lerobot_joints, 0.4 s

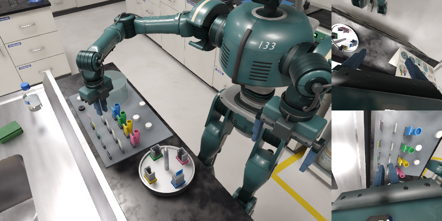R joints 79 59 -77 94 -95 94 114, 482 -327 170, 0 1 -100, -98 -18 0, 14. L joints -22 126 40 125 125 -82 52, 334 249 325, 0 0 -100, 0 100 0, 110. Torso joints 465. Base. Camera 771 355 797, -49 -55 -67, -73 68 -3
{"right_j1.pos": 79.0, "right_j2.pos": 58.6, "right_j3.pos": -77.3, "right_j4.pos": 94.4, "right_j5.pos": -95.1, "right_j6.pos": 93.6, "right_j7.pos": 114.4, "right_grip.pos": 13, "left_j1.pos": -21.6, "left_j2.pos": 125.8, "left_j3.pos": 40.5, "left_j4.pos": 124.8, "left_j5.pos": 124.8, "left_j6.pos": -82.0, "left_j7.pos": 51.6, "left_grip.pos": 100, "t1.pos": 465.2, "forward.pos": 0.0, "left.pos": 0.0, "turn_left.pos": 0.0}

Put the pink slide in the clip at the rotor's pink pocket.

{"right_j1.pos": 76.0, "right_j2.pos": 62.6, "right_j3.pos": -80.8, "right_j4.pos": 79.7, "right_j5.pos": -95.2, "right_j6.pos": 85.9, "right_j7.pos": 115.9, "right_grip.pos": 13, "left_j1.pos": -21.4, "left_j2.pos": 125.8, "left_j3.pos": 40.6, "left_j4.pos": 124.5, "left_j5.pos": 125.1, "left_j6.pos": -82.3, "left_j7.pos": 51.4, "left_grip.pos": 100, "t1.pos": 462.6, "forward.pos": -0.1, "left.pos": -0.1, "turn_left.pos": 0.0}
